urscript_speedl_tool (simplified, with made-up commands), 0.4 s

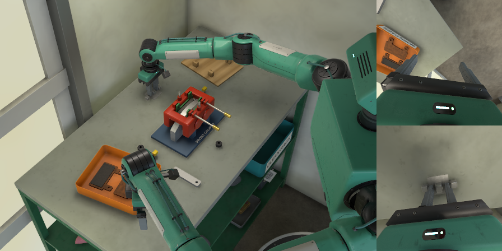R -147 1393 1445, 1 100 0, -57 0 -82, 29. L -128 1213 761, 0 100 0, 3 0 -100, 110. Base. Camera 1415, 0 74 67, 100 0 0

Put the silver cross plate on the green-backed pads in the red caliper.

right: speedl(in_tool([0.000, 0.001, 0.000, -0.01, -0.01, 0.00]), a=5)
right: rq_move(255)
left: speedl(in_tool([0.000, 0.000, 0.000, 0.00, 0.00, 0.00]), a=5)
left: rq_move(0)
set_base([0.000, 0.000, 0.000])
